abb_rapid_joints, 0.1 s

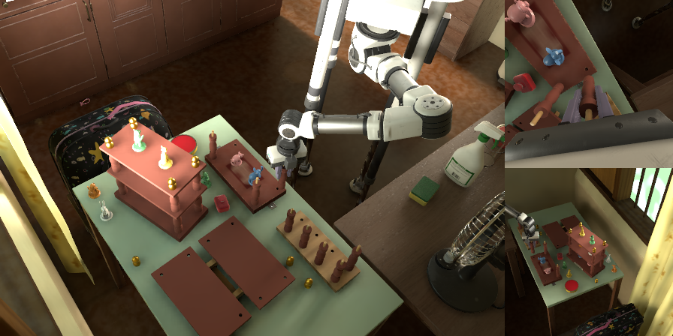R joints -39 104 103 128 -94 -72 -124, 589 -145 132, 0 1 -100, -61 79 0, 24. Torso joints 666. Base. Camera 1466 -3 1276, -59 -17 -79, -33 94 5
MoveAbsJ [-39.0,104.1,102.5,127.9,-93.8,-71.9,-124.2], vmax, fine, tool0;
g_MoveTo 23.9;
Set_torso [665.9];
Set_base [0.0,0.0,0.0];

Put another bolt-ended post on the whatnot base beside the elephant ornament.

MoveAbsJ [-38.0,103.0,104.3,127.8,-91.8,-71.0,-127.3], vmax, fine, tool0;
g_MoveTo 0.1;
